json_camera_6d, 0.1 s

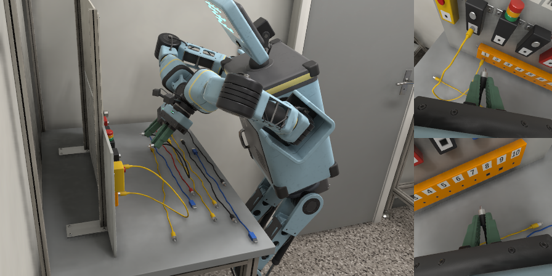R -219 -21 1565, -72 66 23, -12 -45 88, 12. L -158 15 1320, -62 79 1, -53 -42 74, 13. Base. Camera 848, 7 -89 -44
{"right": {"position": [-0.219, -0.021, 1.565], "rotation": [-0.688, -0.603, -0.404, -0.125, -0.450, 0.884], "gripper": 0.012}, "left": {"position": [-0.158, 0.015, 1.320], "rotation": [-0.585, -0.451, -0.674, -0.526, -0.421, 0.739], "gripper": 0.013}, "base": [0.000, 0.000, 0.000]}

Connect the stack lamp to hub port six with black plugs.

{"right": {"position": [-0.243, 0.010, 1.551], "rotation": [-0.671, -0.563, -0.484, -0.245, -0.448, 0.860], "gripper": 0.000}, "left": {"position": [-0.176, 0.019, 1.311], "rotation": [-0.630, -0.489, -0.603, -0.419, -0.440, 0.794], "gripper": 0.000}, "base": [0.000, 0.000, 0.000]}
